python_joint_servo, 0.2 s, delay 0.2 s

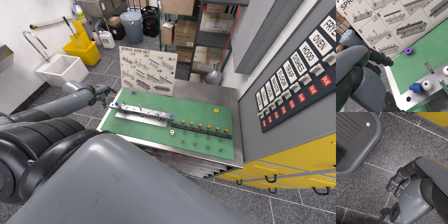R joints -38 12 -8 78 11 -55 -5, 13 -338 702, -78 0 -62, 62 1 -78, 32, tips 17 23 124, 26 71 125, 6 71 124, -15 71 121. L joints -50 63 17 109 52 -27 22, 339 597 1022, 5 -1 -100, -96 -29 -4, 71, tips 17 13 122, 29 -106 124, 6 -44 75, -13 -41 67. Torso joints 878. Base. Head 31 57. Camera 110 36 1619, 46 27 -84, 51 -86 0
right.servo_j([-0.655, 0.215, -0.147, 1.362, 0.194, -0.961, -0.090])
right.gripper.move(0.032)
right.move_thumb(0.017, 0.023, 0.124)
right.move_index(0.026, 0.071, 0.125)
right.move_middle(0.006, 0.071, 0.124)
right.move_ring(-0.015, 0.071, 0.121)
left.servo_j([-0.871, 1.095, 0.296, 1.903, 0.900, -0.476, 0.389])
left.gripper.move(0.071)
left.move_thumb(0.017, 0.013, 0.122)
left.move_index(0.029, -0.106, 0.124)
left.move_middle(0.006, -0.044, 0.075)
left.move_ring(-0.013, -0.041, 0.067)
torso.move(0.878)
base.move(0.000, 0.000, 0.000)
head.move(0.533, 1.001)

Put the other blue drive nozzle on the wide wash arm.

right.gripper.move(0.031)
right.move_index(0.026, 0.071, 0.124)
right.move_middle(0.006, 0.070, 0.125)
left.servo_j([-0.866, 1.061, 0.285, 1.936, 0.768, -0.487, 0.387])
left.gripper.move(0.054)
left.move_thumb(0.017, 0.001, 0.124)
left.move_index(0.028, -0.092, 0.125)
